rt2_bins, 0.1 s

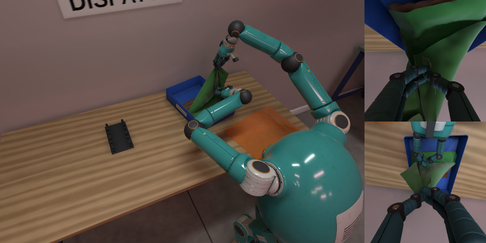R 629 -44 330, 31 -1 -95, -4 100 -3, 0, tips 0 -5 146, 12 0 145, -12 6 148. L 606 -42 180, 87 -12 -48, 18 98 9, 0, tips 0 6 146, 12 -3 146, -12 -3 147. Base. Camera -113 694 977, 57 -39 -72, -55 -83 1

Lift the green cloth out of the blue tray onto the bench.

0 128 127 129 127 127 130 255 128 128 128 128 128 128 128 128 128 128 133 130 133 130 123 255 128 128 128 128 128 128 128 128 128 128 128 128
